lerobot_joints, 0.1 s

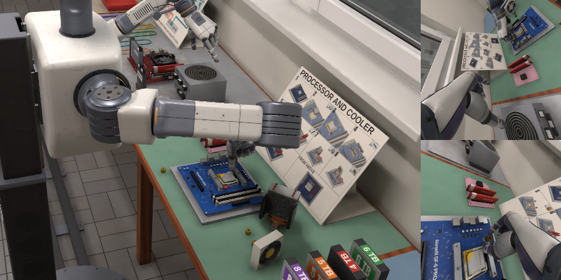R joints 96 30 -127 111 43 -30 60, 483 -31 50, 0 -1 -100, 63 78 0, 12, tips 15 28 124, 15 66 126, 7 43 74, -10 40 66, -21 39 59. L joints 31 51 -4 112 78 -90 -47, 519 319 242, 32 12 -94, -34 94 0, 65, tips 15 7 124, 15 -101 125, 6 -44 74, -10 -40 66, -21 -39 60. Torso joints 665. Camera -166 -1168 1008, 37 74 -56, 92 -39 8
{"right_j1.pos": 95.6, "right_j2.pos": 30.1, "right_j3.pos": -126.5, "right_j4.pos": 111.3, "right_j5.pos": 42.9, "right_j6.pos": -30.0, "right_j7.pos": 60.1, "right_grip.pos": 12, "right_thumb_x.pos": 15.2, "right_thumb_y.pos": 27.8, "right_thumb_z.pos": 124.4, "right_index_x.pos": 15.2, "right_index_y.pos": 65.9, "right_index_z.pos": 125.8, "right_middle_x.pos": 6.5, "right_middle_y.pos": 43.3, "right_middle_z.pos": 73.9, "right_ring_x.pos": -10.2, "right_ring_y.pos": 40.1, "right_ring_z.pos": 65.7, "right_little_x.pos": -21.0, "right_little_y.pos": 39.2, "right_little_z.pos": 59.2, "left_j1.pos": 31.1, "left_j2.pos": 51.0, "left_j3.pos": -3.5, "left_j4.pos": 111.7, "left_j5.pos": 78.4, "left_j6.pos": -90.3, "left_j7.pos": -46.8, "left_grip.pos": 67, "left_thumb_x.pos": 15.2, "left_thumb_y.pos": 7.3, "left_thumb_z.pos": 124.1, "left_index_x.pos": 15.2, "left_index_y.pos": -100.6, "left_index_z.pos": 125.3, "left_middle_x.pos": 6.4, "left_middle_y.pos": -43.9, "left_middle_z.pos": 74.4, "left_ring_x.pos": -10.0, "left_ring_y.pos": -40.0, "left_ring_z.pos": 65.9, "left_little_x.pos": -21.1, "left_little_y.pos": -38.6, "left_little_z.pos": 59.8, "t1.pos": 664.9}

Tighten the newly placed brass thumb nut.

{"right_j1.pos": 104.4, "right_j2.pos": 23.6, "right_j3.pos": -139.0, "right_j4.pos": 106.7, "right_j5.pos": 56.1, "right_j6.pos": -10.6, "right_j7.pos": 44.3, "right_grip.pos": 12, "right_thumb_x.pos": 15.2, "right_thumb_y.pos": 27.4, "right_thumb_z.pos": 124.4, "right_index_x.pos": 15.1, "right_index_y.pos": 65.7, "right_index_z.pos": 125.8, "right_middle_x.pos": 6.5, "right_middle_y.pos": 42.8, "right_middle_z.pos": 73.6, "right_ring_x.pos": -10.3, "right_ring_y.pos": 40.0, "right_ring_z.pos": 65.7, "right_little_x.pos": -20.7, "right_little_y.pos": 39.4, "right_little_z.pos": 59.2, "left_j1.pos": 31.1, "left_j2.pos": 51.0, "left_j3.pos": -3.5, "left_j4.pos": 111.6, "left_j5.pos": 78.4, "left_j6.pos": -90.3, "left_j7.pos": -46.9, "left_grip.pos": 67, "left_thumb_x.pos": 15.2, "left_thumb_y.pos": 7.4, "left_thumb_z.pos": 124.1, "left_index_x.pos": 15.2, "left_index_y.pos": -100.6, "left_index_z.pos": 125.3, "left_middle_x.pos": 6.4, "left_middle_y.pos": -44.1, "left_middle_z.pos": 73.8, "left_ring_x.pos": -10.1, "left_ring_y.pos": -39.9, "left_ring_z.pos": 65.7, "left_little_x.pos": -20.8, "left_little_y.pos": -38.6, "left_little_z.pos": 59.9, "t1.pos": 664.8}
